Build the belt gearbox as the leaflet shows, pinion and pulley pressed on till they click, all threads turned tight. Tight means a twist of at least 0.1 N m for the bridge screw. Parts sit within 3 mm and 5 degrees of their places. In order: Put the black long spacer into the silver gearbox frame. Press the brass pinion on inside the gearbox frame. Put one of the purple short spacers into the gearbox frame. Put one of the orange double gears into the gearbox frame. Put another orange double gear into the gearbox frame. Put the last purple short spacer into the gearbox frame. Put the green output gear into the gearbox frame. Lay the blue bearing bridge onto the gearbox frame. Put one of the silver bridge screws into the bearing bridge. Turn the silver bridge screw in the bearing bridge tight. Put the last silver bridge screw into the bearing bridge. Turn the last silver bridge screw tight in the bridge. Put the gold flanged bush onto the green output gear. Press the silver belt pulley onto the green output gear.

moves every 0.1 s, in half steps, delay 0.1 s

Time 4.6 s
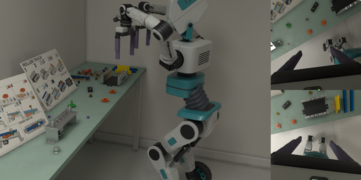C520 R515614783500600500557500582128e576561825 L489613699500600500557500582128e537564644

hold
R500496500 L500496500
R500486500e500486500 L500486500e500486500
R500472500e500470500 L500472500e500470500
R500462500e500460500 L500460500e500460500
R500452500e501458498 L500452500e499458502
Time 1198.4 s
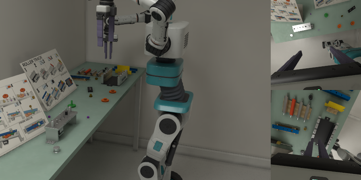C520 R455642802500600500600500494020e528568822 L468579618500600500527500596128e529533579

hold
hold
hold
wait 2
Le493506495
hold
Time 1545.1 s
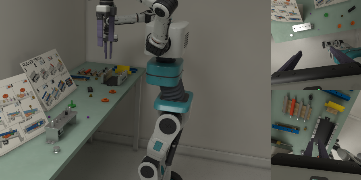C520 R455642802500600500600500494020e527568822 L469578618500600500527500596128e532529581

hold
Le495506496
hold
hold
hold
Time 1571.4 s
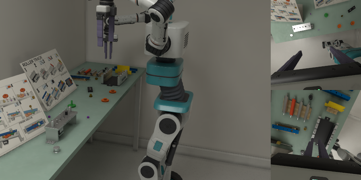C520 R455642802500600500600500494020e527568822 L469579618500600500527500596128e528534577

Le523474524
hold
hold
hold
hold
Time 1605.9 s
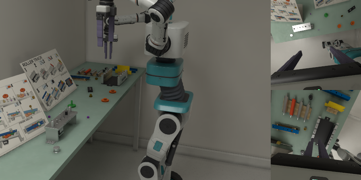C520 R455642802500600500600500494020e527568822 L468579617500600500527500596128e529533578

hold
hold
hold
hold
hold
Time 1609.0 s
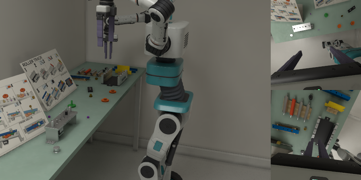C520 R455642802500600500600500494020e527568822 L469579617500600500527500596128e528533578

hold
hold
Le495506496
hold
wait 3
Le506492507
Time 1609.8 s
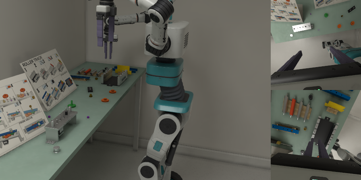C520 R455642802500600500600500494020e527568822 L468579618500600500527500596128e528534577

Le519478518
Le525472525
Le520478521
hold
hold
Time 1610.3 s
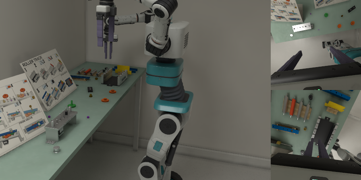C520 R455642802500600500600500494020e528568822 L469579618500600500527500596128e532529581

hold
hold
Le494506493
hold
hold
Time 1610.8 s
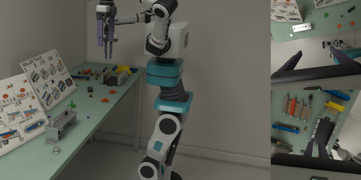C520 R455642802500600500600500494020e528568822 L468578618500600500527500596128e532530581

hold
hold
Le495506496
hold
Le492508493
hold
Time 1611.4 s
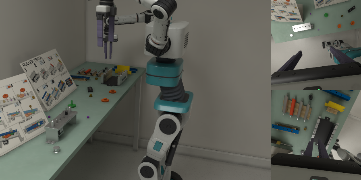C520 R455642802500600500600500494020e528568822 L469579618500600500527500596128e531531580

hold
hold
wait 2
Le494508493
hold
hold
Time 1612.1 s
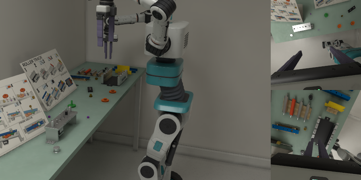C520 R455642802500600500600500494020e527568822 L469578618500600500527500596128e530532579

hold
L494510510500500500460
L487524523500500500460
L477540538500500500460
L468554550
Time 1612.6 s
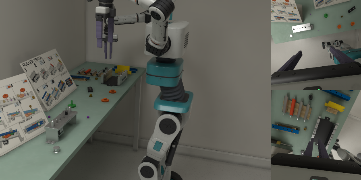C520 R455642802500600500600500494020e528568822 L467581620500600500527500596128e528532579

L463562557e445492515
L462562558502500501460e435500513
L462562558502500501460e436498520
L462562558502500501468e432504521
L466556555e438504521
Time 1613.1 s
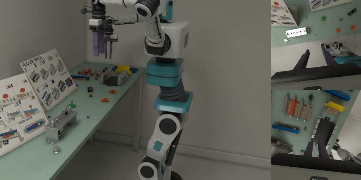C520 R455642802500600500600500494020e527568822 L457598635501600499527501596048e512529585

L471548547e447506520
L479534533e461510511
L486520520e475510503
L494508510
L499502504
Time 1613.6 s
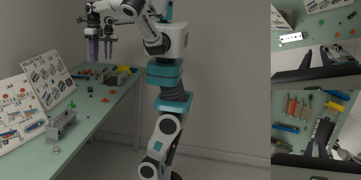C520 R455642802500600500600500494020e527568822 L450609646501600499527501596036e498530590

hold
hold
L505512487
L511528472
L518544453
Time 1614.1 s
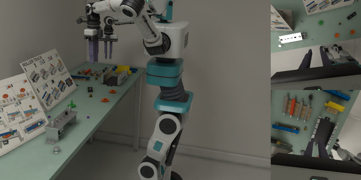C520 R455643802500600500600500494020e528568822 L451610645500600500527500596036e499531589

L524556438
L526562433
L525562435
L526560437
L526560437e547560456
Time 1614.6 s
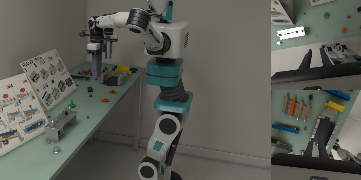C520 R455642802500600500600500494020e528568822 L457626629500600501527499596036e506547573

L526558439e552522477
L524552443
L517538455
L512524470
L506512485
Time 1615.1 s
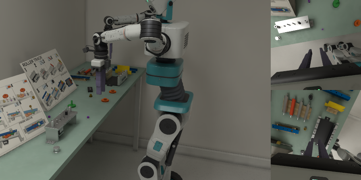C520 R455642802500600500600500494020e528569822 L463640614500600500527500596036e519553567

hold
hold
hold
Le502522490
Le503544482
Le501550481
